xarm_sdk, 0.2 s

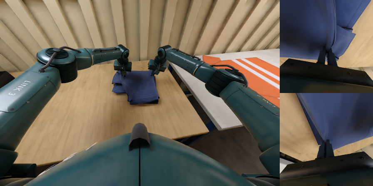R 670 -93 869, 31 20 -93, -2 98 21, 3. L 672 120 862, 29 12 -95, 0 99 12, 8. Base. Head 0 48. Camera 108 0 1288, 67 0 -74, 0 -100 0
right.set_servo_cartesian([670.2, -93.1, 868.5, 167.5, 17.8, 177.1])
right.set_gripper_position(24)
left.set_servo_cartesian([672.5, 120.0, 861.7, 172.5, 16.7, 177.8])
left.set_gripper_position(64)
base.move(0.0, 0.0, 0.0)
head.move(-0.1, 48.1)

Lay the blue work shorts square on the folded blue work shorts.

right.set_servo_cartesian([670.2, -93.3, 868.5, 167.6, 17.7, 177.1])
right.set_gripper_position(0)
left.set_servo_cartesian([672.6, 118.6, 862.3, 173.4, 17.0, 177.8])
left.set_gripper_position(27)
base.move(0.0, 0.1, 0.0)
